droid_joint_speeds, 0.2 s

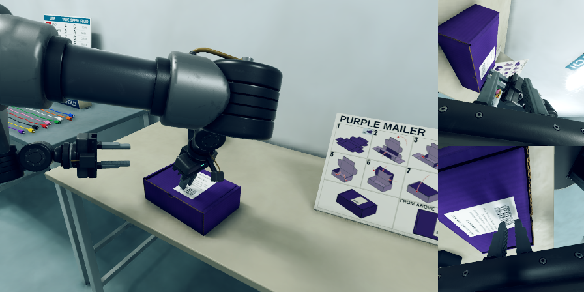R joints 78 26 -104 95 -52 3 50, 487 -86 106, -10 41 -91, -96 -28 -2, 14. L joints -6 13 -78 124 68 -14 -106, 362 29 176, 96 -24 -15, 17 5 98, 40. Torso joints 837. Base. Camera 176 -698 567, 50 74 -45, 83 -56 2

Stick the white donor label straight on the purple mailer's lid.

[0.29, 0.50, 0.06, 0.27, -0.20, 0.28, -0.14, 0.66, 0.00, 0.00, 0.00, -0.01, 0.00, 0.00, 0.00, 0.64, 0.002, 0.000, 0.000, 0.00]
